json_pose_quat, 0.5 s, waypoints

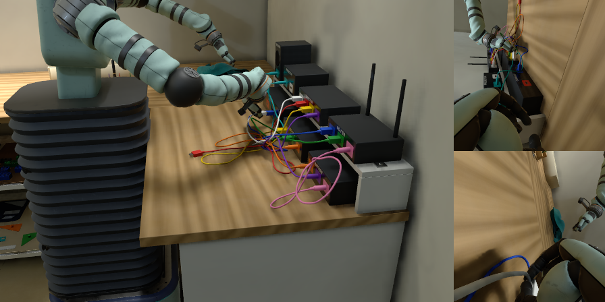R 526 -47 44, 43 24 -87, -33 94 10, 0, tips 14 31 90, 16 44 91, 5 37 53. L 509 347 118, 61 5 -79, -9 100 0, 8, tips 14 -25 90, 15 -54 92, 6 -37 62. Base. Camera 258 -1318 531, 12 90 -43, 99 -14 -2
{"right": {"position": [0.526, -0.047, 0.044], "rotation": [0.237, -0.150, 0.956, 0.089], "gripper": 0.000, "thumb": [0.014, 0.031, 0.090], "index": [0.016, 0.044, 0.091], "middle": [0.005, 0.037, 0.053]}, "left": {"position": [0.509, 0.347, 0.118], "rotation": [0.323, -0.043, 0.945, 0.014], "gripper": 0.008, "thumb": [0.014, -0.025, 0.090], "index": [0.015, -0.054, 0.092], "middle": [0.006, -0.037, 0.062]}, "base": [0.000, 0.000, 0.000]}

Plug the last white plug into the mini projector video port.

{"right": {"position": [0.513, 0.015, 0.108], "rotation": [0.236, -0.177, 0.950, 0.105], "thumb": [0.015, 0.037, 0.087], "index": [0.017, 0.038, 0.088]}, "left": {"rotation": [0.324, -0.043, 0.945, 0.015], "gripper": 0.007}}
